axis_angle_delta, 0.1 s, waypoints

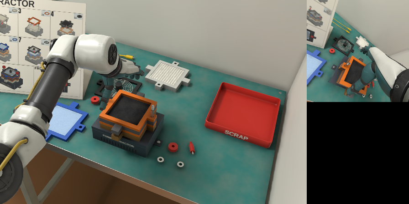R 457 -413 144, 0 0 -100, 100 0 0, 96, tips 15 -27 114, 21 120 115, 4 121 116, -12 121 112, -28 118 92. Base. Camera -125 -735 733, 68 25 -69, 39 -92 6

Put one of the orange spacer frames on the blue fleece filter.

position: -0.7 -6.0 -1.2; rotation: -0.46 -0.72 -0.52 0.3; thumb: 0.0 0.0 0.0; middle: 0.0 0.0 0.0; ring: 0.0 0.0 0.0; little: 0.0 0.0 0.0
base: 0.0 0.0 0.0
